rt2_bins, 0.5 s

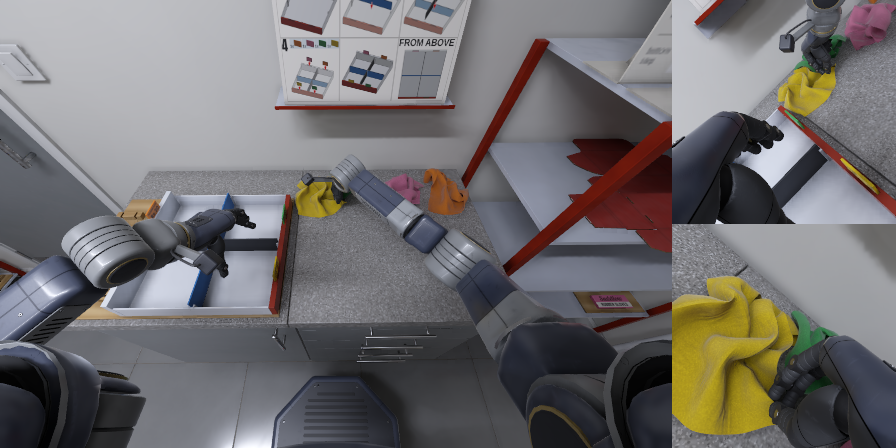R 674 -8 36, -1 0 -100, 100 5 -1, 0, tips 17 43 122, 24 58 125, 6 57 124, -10 43 56, -22 42 51. L 396 213 183, 11 -9 -99, -95 28 -13, 96, tips 15 12 123, 21 -106 124, 4 -106 125, -13 -107 122, -28 -104 102. Base. Head 0 52. Camera 109 2 632, 61 0 -79, 0 -100 0

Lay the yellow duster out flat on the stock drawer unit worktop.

0 80 108 131 128 127 109 255 128 128 128 128 128 128 128 128 128 128 128 128 128 128 128 128 128 128 128 128 128 0 128 128 128 128 128 128 128 128 128 128 128 128 128 128 128 128 128 128 128 128
